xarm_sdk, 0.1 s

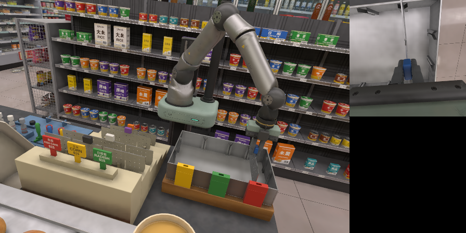R 390 390 105, 0 0 -100, -1 100 0, 14. Base. Camera 1139 206 548, -88 -18 -43, -25 96 11
arm.set_servo_cartesian([390.5, 389.6, 104.6, -180.0, -0.1, -179.6])
arm.set_gripper_position(106)
base.move(0.0, 0.0, 0.0)

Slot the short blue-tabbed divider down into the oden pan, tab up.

arm.set_servo_cartesian([390.5, 389.6, 84.8, -180.0, 0.0, -179.5])
arm.set_gripper_position(0)
base.move(0.0, -0.1, 0.0)
